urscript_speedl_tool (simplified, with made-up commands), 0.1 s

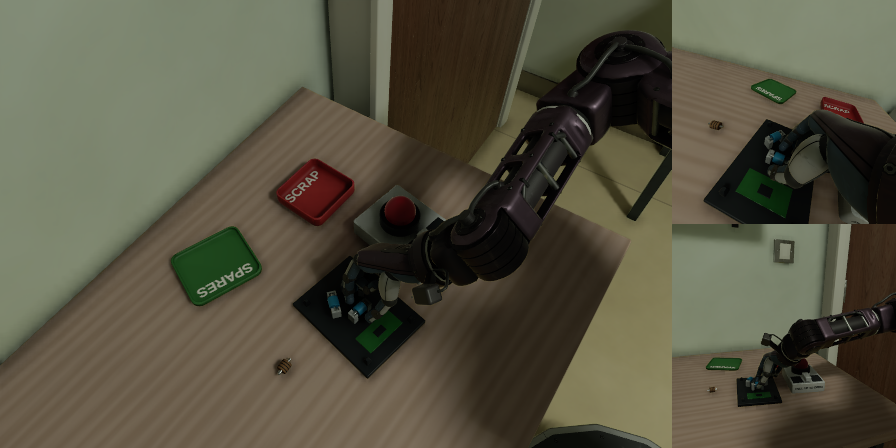R 3 636 317, -34 88 -33, -70 0 72, 13, tips 12 22 104, 12 57 106, 6 36 63, -9 34 55, -18 33 50. Base. Camera 664, -4 82 57, 100 4 0

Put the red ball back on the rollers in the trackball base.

speedl(in_tool([0.043, 0.005, -0.076, 0.00, 0.00, 0.00]), a=5)
rq_move(182)
set_thumb([-0.001, -0.085, 0.000])
set_index([0.000, 0.087, 0.000])
set_middle([0.000, 0.000, 0.000])
set_ring([0.000, 0.000, 0.000])
set_little([0.000, 0.000, 0.000])
set_base([0.000, 0.000, 0.00])
